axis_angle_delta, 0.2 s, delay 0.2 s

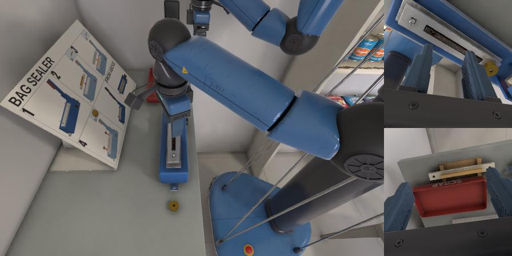R 339 -409 200, 1 0 -100, 0 100 0, 94. L 431 -69 146, 0 -3 -100, 38 -92 3, 40. Base. Camera 423 259 518, -8 -65 -76, -100 7 5

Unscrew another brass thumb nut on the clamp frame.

right position: 0.0 0.0 0.0
left position: 0.0 -5.7 -0.9; rotation: -0.02 -0.04 -1.00 34.3
base: 0.0 0.0 0.0
